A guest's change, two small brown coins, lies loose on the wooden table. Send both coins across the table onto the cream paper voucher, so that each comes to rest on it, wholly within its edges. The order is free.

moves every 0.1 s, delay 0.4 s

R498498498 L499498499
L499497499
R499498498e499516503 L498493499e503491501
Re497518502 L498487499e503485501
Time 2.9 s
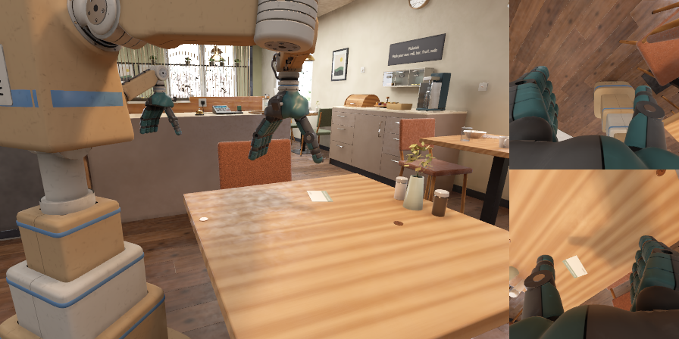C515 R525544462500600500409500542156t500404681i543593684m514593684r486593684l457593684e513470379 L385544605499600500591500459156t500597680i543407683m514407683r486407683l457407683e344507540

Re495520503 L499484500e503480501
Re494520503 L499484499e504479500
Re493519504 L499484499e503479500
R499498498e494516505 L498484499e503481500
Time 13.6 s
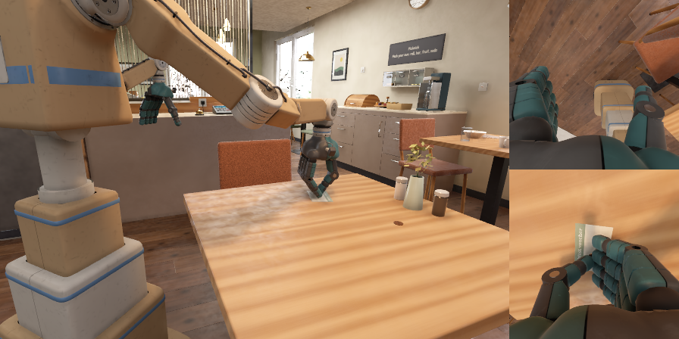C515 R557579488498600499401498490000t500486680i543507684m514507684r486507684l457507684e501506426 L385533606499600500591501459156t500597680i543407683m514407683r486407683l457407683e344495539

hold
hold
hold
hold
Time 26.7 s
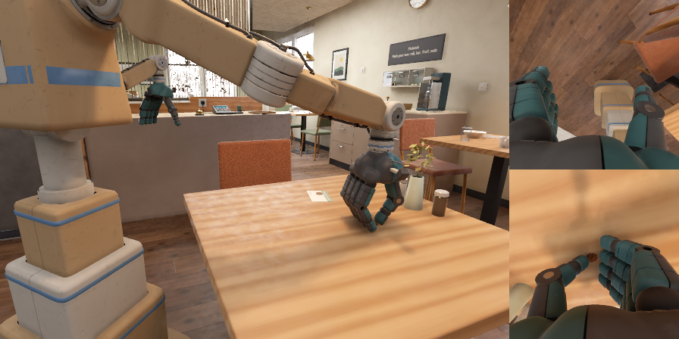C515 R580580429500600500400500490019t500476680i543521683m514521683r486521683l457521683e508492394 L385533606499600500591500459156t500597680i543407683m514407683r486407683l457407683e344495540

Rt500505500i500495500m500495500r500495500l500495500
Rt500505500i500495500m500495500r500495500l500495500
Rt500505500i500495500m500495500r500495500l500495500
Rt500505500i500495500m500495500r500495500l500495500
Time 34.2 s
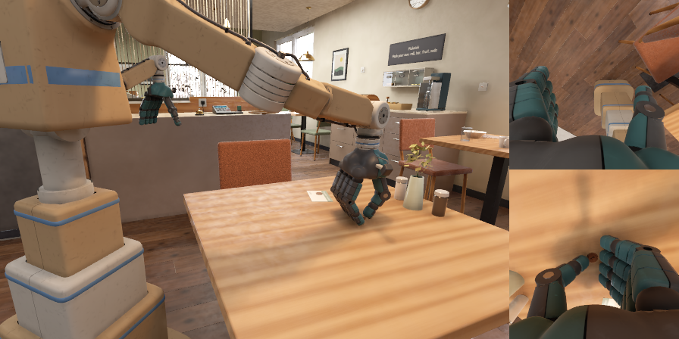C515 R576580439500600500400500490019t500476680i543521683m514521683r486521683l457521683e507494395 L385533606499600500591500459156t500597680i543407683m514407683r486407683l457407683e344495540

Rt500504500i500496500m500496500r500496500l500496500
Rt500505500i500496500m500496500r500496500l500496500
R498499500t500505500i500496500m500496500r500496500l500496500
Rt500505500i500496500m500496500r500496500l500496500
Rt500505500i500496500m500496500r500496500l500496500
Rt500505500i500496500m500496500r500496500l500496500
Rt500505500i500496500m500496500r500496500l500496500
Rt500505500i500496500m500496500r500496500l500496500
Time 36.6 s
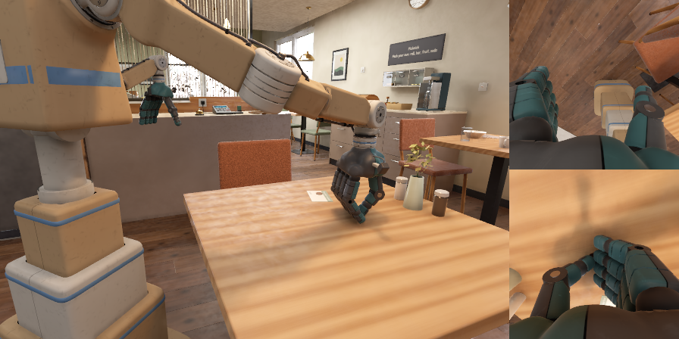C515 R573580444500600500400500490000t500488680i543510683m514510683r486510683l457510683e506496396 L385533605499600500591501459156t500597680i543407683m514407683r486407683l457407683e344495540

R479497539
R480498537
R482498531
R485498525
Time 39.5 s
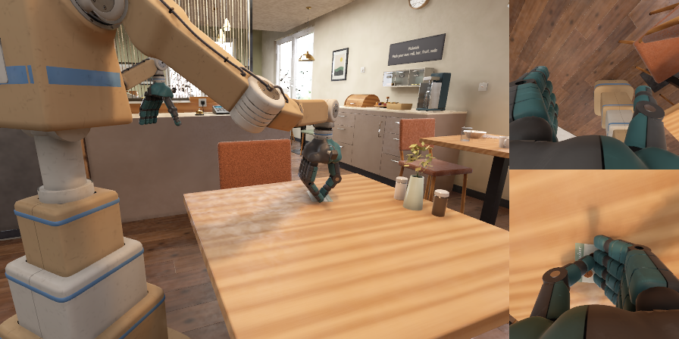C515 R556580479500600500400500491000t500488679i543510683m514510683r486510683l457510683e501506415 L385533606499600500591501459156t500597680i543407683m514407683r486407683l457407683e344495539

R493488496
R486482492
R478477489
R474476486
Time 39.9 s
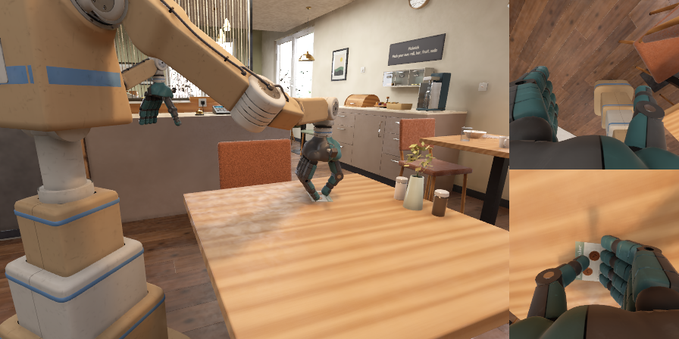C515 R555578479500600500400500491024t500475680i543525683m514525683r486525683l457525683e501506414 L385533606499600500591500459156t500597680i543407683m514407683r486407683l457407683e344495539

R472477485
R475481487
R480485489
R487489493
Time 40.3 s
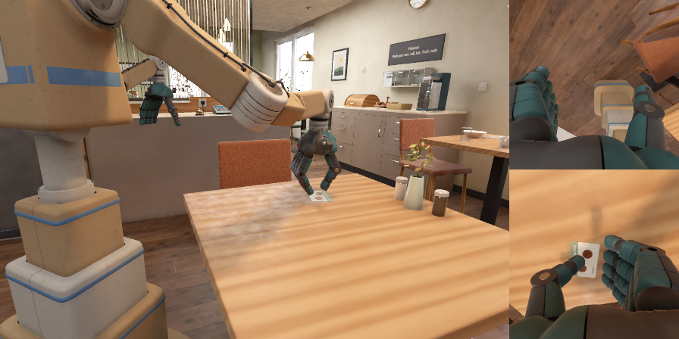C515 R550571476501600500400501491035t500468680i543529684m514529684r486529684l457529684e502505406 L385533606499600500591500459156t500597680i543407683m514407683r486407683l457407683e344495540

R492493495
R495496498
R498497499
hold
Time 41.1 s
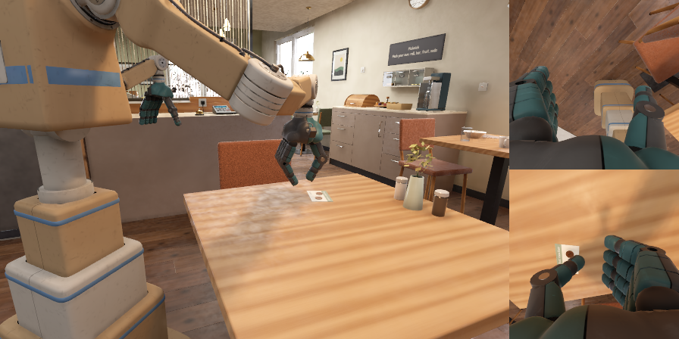C515 R538562470500600500400500491035t500468680i543529684m514529684r486529684l457529684e503500393 L385533606499600500591501459156t500597680i543407683m514407683r486407683l457407683e344495540

R500497499
hold
hold
hold
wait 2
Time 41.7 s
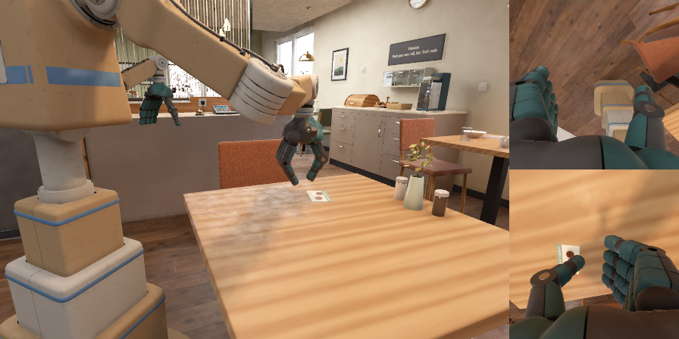C515 R538562469500600500400500491035t500468680i543529684m514529684r486529684l457529684e503500393 L385533606499600500591501459156t500597680i543407683m514407683r486407683l457407683e344495540

hold
hold
hold
hold
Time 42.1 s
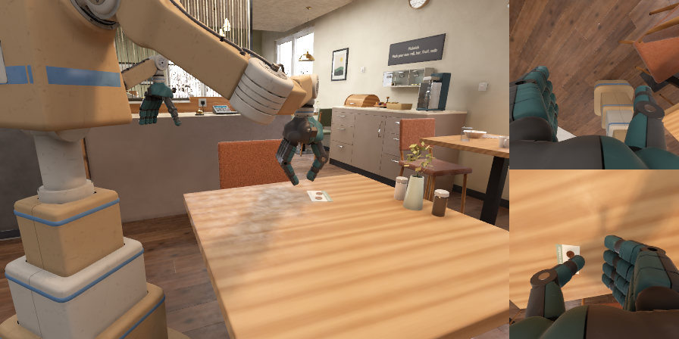C515 R538562469500600500400500491035t500468680i543529684m514529684r486529684l457529684e503500393 L385533606499600500591501459156t500597680i543407683m514407683r486407683l457407683e344495540

hold
hold
hold
hold
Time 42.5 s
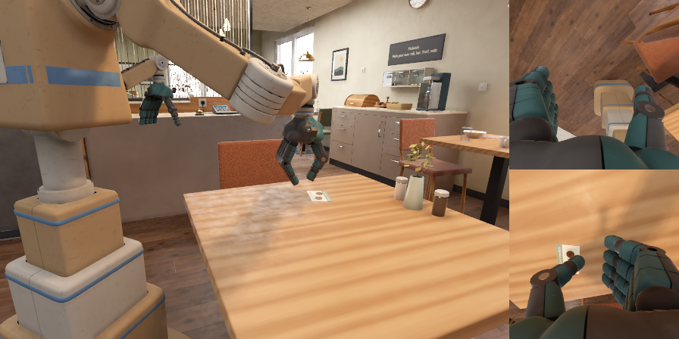C515 R538562469500600500400500491035t500468680i543529684m514529684r486529684l457529684e503500393 L385533606499600500591501459156t500597680i543407683m514407683r486407683l457407683e344495540

hold
hold
hold
hold
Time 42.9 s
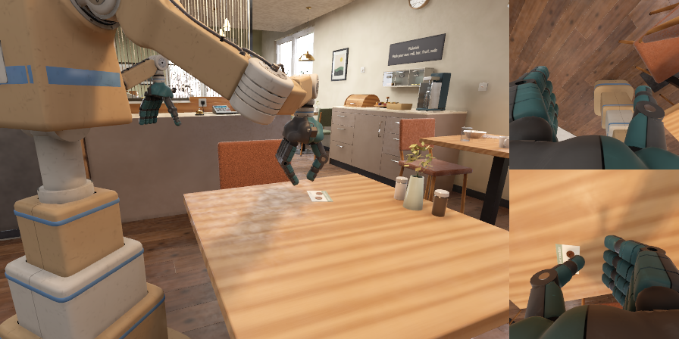C515 R538562469500600500400500491035t500468680i543529684m514529684r486529684l457529684e503500393 L385533606499600500591501459156t500597680i543407683m514407683r486407683l457407683e344495540

done
